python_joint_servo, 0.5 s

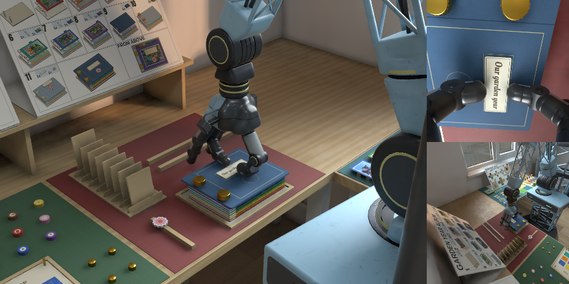R joints -2 18 2 136 -1 27 -3, 490 23 50, -2 0 -100, 99 12 -2, 23, tips 0 -26 158, 30 99 175, 0 21 160, -30 99 175. Torso joints 361. Camera -335 735 747, 68 -54 -50, -62 -78 0
arm.servo_j([-0.027, 0.309, 0.026, 2.374, -0.010, 0.476, -0.057])
arm.gripper.move(0.023)
arm.move_thumb(0.000, -0.026, 0.158)
arm.move_index(0.030, 0.099, 0.175)
arm.move_middle(0.000, 0.021, 0.160)
arm.move_ring(-0.030, 0.099, 0.175)
torso.move(0.361)

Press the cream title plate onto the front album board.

arm.servo_j([-0.027, 0.297, 0.027, 2.372, -0.009, 0.491, -0.058])
arm.gripper.move(0.029)
arm.move_thumb(0.000, -0.028, 0.158)
arm.move_index(0.030, 0.122, 0.159)
arm.move_middle(0.000, 0.025, 0.160)
arm.move_ring(-0.030, 0.123, 0.159)
